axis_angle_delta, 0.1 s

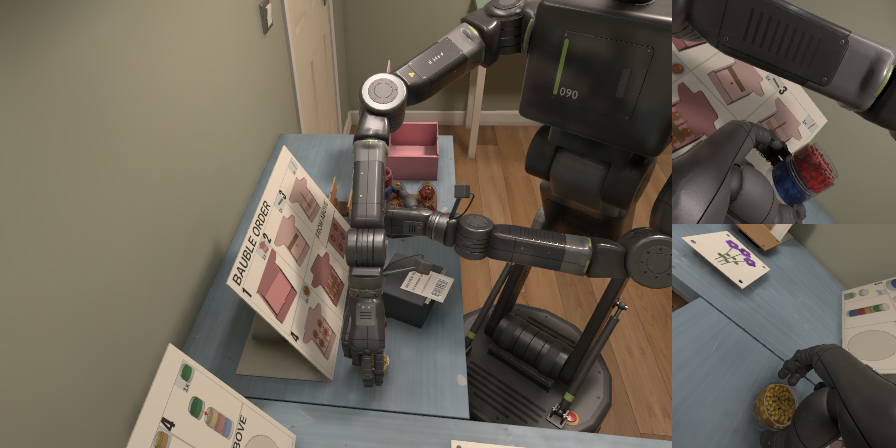R 610 -78 32, 0 0 -100, 78 63 0, 61, tips 15 10 124, 24 86 126, 6 86 125, -10 40 66, -22 39 59. L 364 -276 189, -38 -93 -1, -93 38 0, 45, tips 14 -14 124, 23 -74 126, 6 -74 125, -10 -38 58, -22 -42 51. Base. Camera 999 294 829, -50 -58 -64, -71 70 -7

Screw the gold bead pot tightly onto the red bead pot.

right position: 0.0 -0.1 -0.6; rotation: -0.27 -0.87 -0.41 0.1; gripper: 6.4; thumb: 0.0 -0.3 0.0; index: 0.0 0.1 0.0; middle: 0.0 0.1 0.1; ring: 0.0 0.0 0.0; little: 0.0 0.0 0.1
left position: 0.0 0.0 0.0; gripper: 3.1; thumb: 0.3 -2.8 -0.6; index: -0.1 1.4 -0.3; middle: 0.0 1.4 -0.5; ring: 0.0 0.0 0.0; little: 0.1 0.1 0.0
base: 0.0 0.0 0.0
